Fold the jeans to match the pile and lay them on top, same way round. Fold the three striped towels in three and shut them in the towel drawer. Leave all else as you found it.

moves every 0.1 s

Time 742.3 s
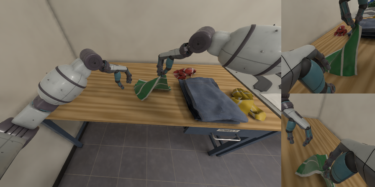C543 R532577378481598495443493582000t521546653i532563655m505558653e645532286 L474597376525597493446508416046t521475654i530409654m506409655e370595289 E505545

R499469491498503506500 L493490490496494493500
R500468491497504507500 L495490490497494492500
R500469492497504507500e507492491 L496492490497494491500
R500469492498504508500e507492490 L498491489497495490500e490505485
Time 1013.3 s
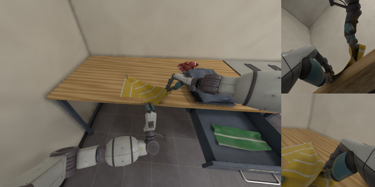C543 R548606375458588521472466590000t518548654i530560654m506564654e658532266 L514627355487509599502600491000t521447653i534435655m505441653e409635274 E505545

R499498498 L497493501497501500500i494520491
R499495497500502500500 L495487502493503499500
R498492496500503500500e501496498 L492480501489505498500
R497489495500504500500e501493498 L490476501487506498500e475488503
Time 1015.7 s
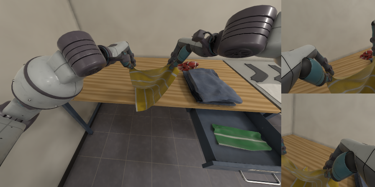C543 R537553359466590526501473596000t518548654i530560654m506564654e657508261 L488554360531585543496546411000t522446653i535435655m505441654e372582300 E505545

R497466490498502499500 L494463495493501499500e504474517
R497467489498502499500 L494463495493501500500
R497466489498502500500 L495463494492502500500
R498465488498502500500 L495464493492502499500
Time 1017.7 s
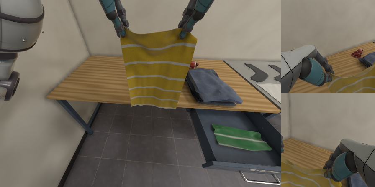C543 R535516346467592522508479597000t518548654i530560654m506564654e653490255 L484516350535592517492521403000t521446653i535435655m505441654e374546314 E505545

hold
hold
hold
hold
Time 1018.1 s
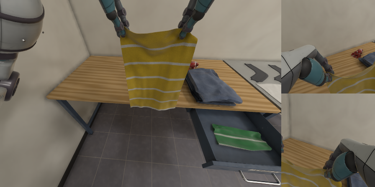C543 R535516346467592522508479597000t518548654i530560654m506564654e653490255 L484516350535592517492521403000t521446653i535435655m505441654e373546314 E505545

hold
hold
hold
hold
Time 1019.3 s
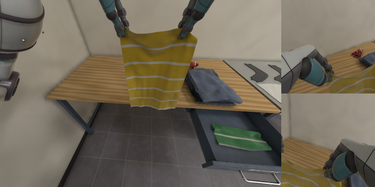C543 R535516346467592522508479597000t518548654i530560654m506564654e653490255 L484516350535592517492521403000t521446653i535435655m505441654e373546314 E505545

hold
hold
hold
hold
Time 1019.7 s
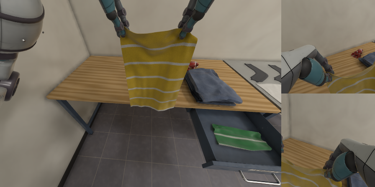C543 R535516346467592522508479597000t518548654i530560654m506564654e653490255 L484516350535592517492521403000t521446653i535435655m505441654e373546314 E505545

hold
hold
hold
hold
hold
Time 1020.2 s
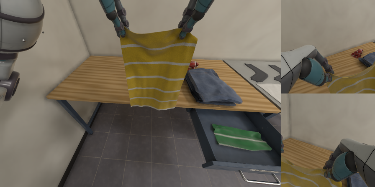C543 R535516346467592522508479597000t518548654i530560654m506564654e653490255 L484516350535592517492521403000t521446653i535435655m505441654e373546314 E505545

hold
hold
hold
hold
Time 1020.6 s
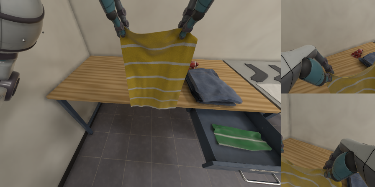C543 R535516346467592522508479597000t518548654i530560654m506564654e653490255 L484516350535592517492521403000t521446653i535435655m505441654e373546314 E505545

R501506500500501498500 L501507500500500499500
R502514500500501495500 L501515500500500498500
R503523501499501493500 L501524501499501496500
R504529502499502491500 L502530502499501495500
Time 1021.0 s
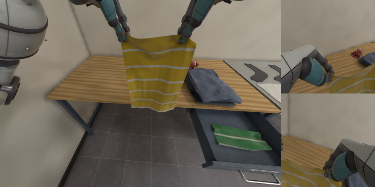C543 R536521346473594522508479597000t518548654i530560654m506564654e652489256 L484521350538591517492521403000t521446653i535435655m505441654e371551312 E505545

R505532502499503489500e494498512 L503533502499501495500
R505531501499502489500e494500513 L503532501500501496500
R505531501499502490500e493499513 L503531501500501495500
R504530500499502490500e492498514 L504531501499501495500
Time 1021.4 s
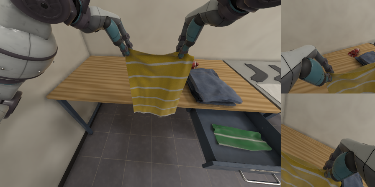C543 R539533347486597522508479597000t518548654i530560654m506564654e650489261 L486533351543589516492521403000t521446653i535435655m505441654e367562305 E505545

R504529501499502491500 L504530502499501496500
R504529503499502493500 L504530503500500497500
R505529506500501496500 L504529506
R506528509500500498500 L504529509500500500500
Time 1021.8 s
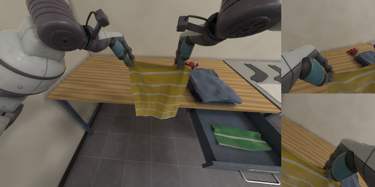C543 R542547348498598521508479597000t518548654i530560654m506564654e648490266 L488548352548586515493521403000t521446653i535435655m505441654e365572299 E505545

R506528513e501514509 L505528514500500501500
R505528517e500515511 L505528517500500501500
R504528520e499515512 L504528520
R503526522 L503527521500500501500
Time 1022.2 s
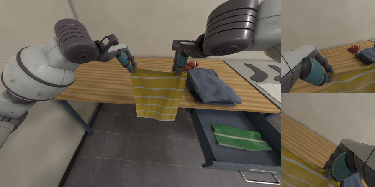C543 R543559355499598521508479598000t518548654i530560654m506564654e648496270 L490559359547587515492521402000t521446653i535435655m505441654e366578297 E505545

R503525523 L503525522e503509498
R503524523 L503524523501499501500
R503523523 L503523523
R503522523 L504521523
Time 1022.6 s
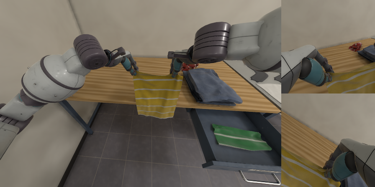C543 R545569364499598521508480598000t518548654i530560654m506564654e646500276 L491570369545588515492521402000t521446653i535435655m505441654e368582297 E505545

R503521523 L503520523500500501500
R503519524501500501500 L503520523
R503519525e497513511 L502519524
R503519526 L502519526
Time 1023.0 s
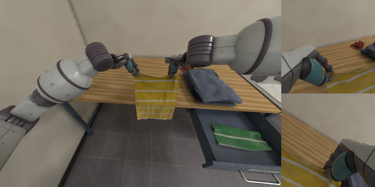C543 R546578374498598521508479598000t518548654i530560654m506564654e644504281 L492579379545588515492520402000t521446653i535435655m505441654e371586298 E505545

R502519526 L502519527501499501500
R502518527 L502519527
R502517528 L502517528e509504506
R502516529501500501500 L502516528e509502507
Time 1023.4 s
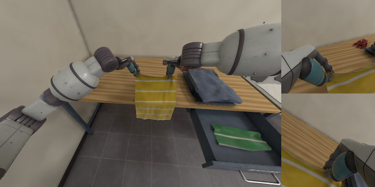C543 R547586386498598521508480598000t518548654i530560654m506564654e640508287 L493586390543589515492521402000t521446653i535435655m505441654e376589300 E505545

R502515529 L502515529
R503513529 L502514529
R502513529 L502513529501499501500
R502512530 L502512529
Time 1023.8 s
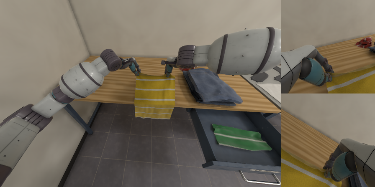C543 R548592398497598521508479598000t518548654i530560654m506564654e635511293 L494593403543589515492521402000t521446653i535435655m505441654e381590303 E505545

R503511529501500501500e490512513 L502511529
R503511529 L503511529501500501500
R503510530 L503510529
R503509530502500500500 L503510529
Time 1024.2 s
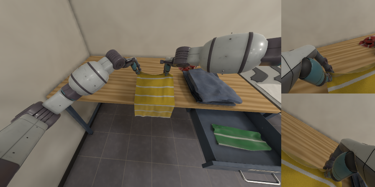C543 R548597409497598521508479597000t518548654i530560654m506564654e630515299 L495597414542590516492521403000t521446653i535435655m505441654e387591307 E505545

R502508530 L502509530502499501500e514498511
R503509530502500501500 L503508531e515496511
R503508531 L502508531e516497511
R503507532 L503507531502499500500e518497511
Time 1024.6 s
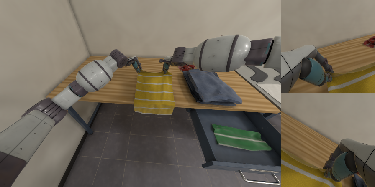C543 R550601424496597523508478597000t518548654i530560654m506564654e624518304 L496601428541590517492522403000t521446653i535435655m505441654e394589312 E505545

R502507531 L503508531502499501500
R503505531502500500500e487514511 L503505531
R502504525e493525508 L502504525
R502503518e498528504 L502503518501500501500
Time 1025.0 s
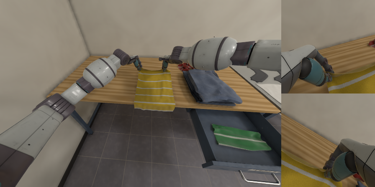C543 R551604436496597523508477597000t518548654i530560654m506564654e618524309 L497604441540590518492523403000t521446653i535435655m505441654e402587317 E505545

R501501510e501519500 L501501510
hold
R500499500501500500500
hold
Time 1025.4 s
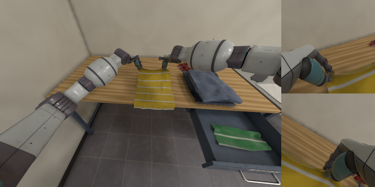C543 R551604439496597524508476597000t518548654i530560654m506564654e618529310 L497605443539590519492524403000t521446653i535435655m505441654e403587319 E505545

hold
R500501500
hold
hold
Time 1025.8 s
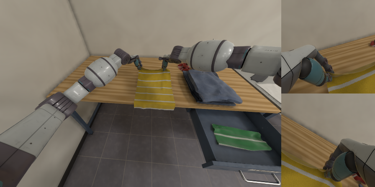C543 R551604439495597524508476597000t518548654i530560654m506564654e618529310 L497605443539590519492524403000t521446653i535435655m505441654e403587318 E505545

hold
hold
hold
hold
hold
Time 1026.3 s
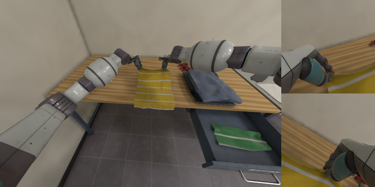C543 R551604439495597524508476597000t518548654i530560654m506564654e618529310 L497605443539590519492524403000t521446653i535435655m505441654e403587318 E505545

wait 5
R500498501502500501500 L500498501502500499500
R500496503503499501500 L500496503503500499500
R501495503503499500500 L500495503503500500500
R501495504504500500500 L500494504504500500500
